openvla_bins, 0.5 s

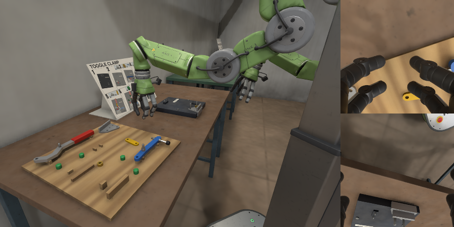R 366 -99 967, -36 86 37, -2 39 -92, 126, tips 18 -74 147, 18 74 147, -18 74 147, -18 -74 147. L -108 -2 766, 0 92 39, 65 30 -70, 29, tips 19 22 146, 18 -23 146, -18 -21 146, -18 22 147. Base. Camera 391, 1 -92 -39

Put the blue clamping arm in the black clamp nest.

128 128 128 128 128 128 255 128 128 128 128 128 128 128 128 128 128 128 128 108 150 86 128 80 107 58 128 128 128 128 128 128 128 128 128 128 128 128 128 128 128
